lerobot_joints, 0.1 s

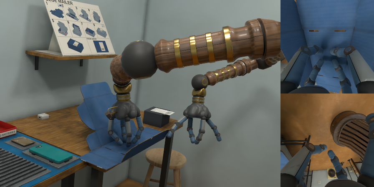R joints 66 75 -118 117 78 -66 -86, 481 -233 808, -15 24 -96, -74 62 26, 10, tips 0 -14 179, 140 0 161, 0 15 179, -141 0 160. L joints 24 74 -102 78 87 -78 -83, 694 54 825, -17 -6 -98, 72 67 -16, 37, tips 0 27 179, 30 0 179, 1 -30 179, -34 2 180. Torso joints 373. Base. Camera 78 1113 1309, 47 -86 -21, -86 -50 11
{"right_j1.pos": 65.6, "right_j2.pos": 75.3, "right_j3.pos": -118.1, "right_j4.pos": 117.3, "right_j5.pos": 78.4, "right_j6.pos": -66.2, "right_j7.pos": -85.5, "right_grip.pos": 5, "right_thumb_x.pos": 0.0, "right_thumb_y.pos": -14.4, "right_thumb_z.pos": 178.6, "right_index_x.pos": 139.5, "right_index_y.pos": 0.0, "right_index_z.pos": 160.8, "right_middle_x.pos": 0.1, "right_middle_y.pos": 15.2, "right_middle_z.pos": 179.3, "right_ring_x.pos": -140.7, "right_ring_y.pos": -0.3, "right_ring_z.pos": 160.2, "left_j1.pos": 24.5, "left_j2.pos": 74.2, "left_j3.pos": -102.1, "left_j4.pos": 77.6, "left_j5.pos": 86.7, "left_j6.pos": -77.8, "left_j7.pos": -83.2, "left_grip.pos": 19, "left_thumb_x.pos": 0.0, "left_thumb_y.pos": 27.1, "left_thumb_z.pos": 178.7, "left_index_x.pos": 30.4, "left_index_y.pos": 0.0, "left_index_z.pos": 179.0, "left_middle_x.pos": 0.6, "left_middle_y.pos": -29.9, "left_middle_z.pos": 178.8, "left_ring_x.pos": -34.1, "left_ring_y.pos": 2.0, "left_ring_z.pos": 180.0, "t1.pos": 373.0, "forward.pos": 0.0, "left.pos": 0.0, "turn_left.pos": 0.0}

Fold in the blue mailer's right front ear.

{"right_j1.pos": 65.4, "right_j2.pos": 75.5, "right_j3.pos": -117.8, "right_j4.pos": 117.2, "right_j5.pos": 78.8, "right_j6.pos": -66.4, "right_j7.pos": -85.6, "right_grip.pos": 5, "right_thumb_x.pos": 0.0, "right_thumb_y.pos": -14.4, "right_thumb_z.pos": 178.7, "right_index_x.pos": 139.9, "right_index_y.pos": 0.0, "right_index_z.pos": 160.4, "right_middle_x.pos": 0.2, "right_middle_y.pos": 15.1, "right_middle_z.pos": 179.3, "right_ring_x.pos": -140.6, "right_ring_y.pos": -0.4, "right_ring_z.pos": 160.3, "left_j1.pos": 24.2, "left_j2.pos": 73.3, "left_j3.pos": -102.4, "left_j4.pos": 75.9, "left_j5.pos": 87.3, "left_j6.pos": -77.9, "left_j7.pos": -84.3, "left_grip.pos": 30, "left_thumb_x.pos": 0.0, "left_thumb_y.pos": 48.9, "left_thumb_z.pos": 186.4, "left_index_x.pos": 30.0, "left_index_y.pos": 0.1, "left_index_z.pos": 178.8, "left_middle_x.pos": 0.4, "left_middle_y.pos": -30.8, "left_middle_z.pos": 178.8, "left_ring_x.pos": -38.3, "left_ring_y.pos": 1.5, "left_ring_z.pos": 181.9, "t1.pos": 372.1, "forward.pos": 0.1, "left.pos": 0.0, "turn_left.pos": 0.0}
